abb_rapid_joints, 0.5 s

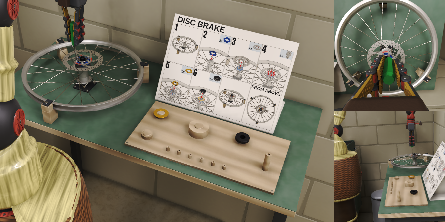R joints 0 22 26 79 0 52 -161, 669 7 200, 0 0 -100, 32 95 0, 21. Torso joints 251. Base. Camera -619 -385 969, 78 4 -63, 9 -99 4
MoveAbsJ [-0.4,22.1,26.0,79.2,0.3,52.1,-160.9], vmax, fine, tool0;
g_MoveTo 20.8;
Set_torso [251.3];
Set_base [0.0,0.0,0.0];

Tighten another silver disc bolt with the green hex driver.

MoveAbsJ [-0.5,22.5,26.2,79.1,0.1,51.8,-110.7], vmax, fine, tool0;
g_MoveTo 11.8;
Set_base [0.1,0.1,0.0];
